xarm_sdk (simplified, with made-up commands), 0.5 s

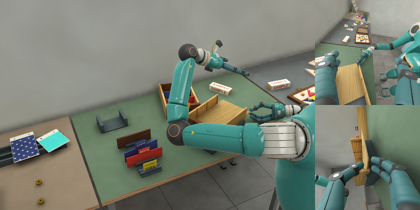R 475 -70 59, 59 79 -17, -9 -14 -99, 16, tips 0 -17 146, 12 16 146, -12 16 146. L 449 100 361, -7 -89 -45, -99 2 12, 126, tips 0 75 145, 12 -74 147, -12 -74 147. Base. Camera -450 825 970, 75 -32 -57, -41 -91 -3
right.set_servo_cartesian([475.4, -70.0, 59.2, -99.6, -0.5, -36.6])
right.set_gripper_position(108)
right.move_thumb(0.0, -16.8, 145.6)
right.move_index(11.5, 16.3, 146.4)
right.move_middle(-11.5, 16.3, 146.4)
left.set_servo_cartesian([449.5, 100.0, 361.2, 164.4, -62.3, -77.3])
left.set_gripper_position(850)
left.move_thumb(0.0, 75.2, 145.4)
left.move_index(11.5, -74.1, 146.5)
left.move_middle(-11.5, -74.1, 146.5)
base.move(0.0, 0.0, 0.0)

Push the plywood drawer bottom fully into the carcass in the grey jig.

right.set_servo_cartesian([479.2, -84.0, 70.8, -100.8, -14.7, -26.1])
right.move_thumb(0.0, -16.2, 145.0)
right.move_index(11.5, 17.2, 146.4)
right.move_middle(-11.5, 17.0, 146.4)
left.set_servo_cartesian([449.6, 99.9, 361.2, 164.4, -62.3, -77.3])
base.move(0.0, 0.2, 0.0)
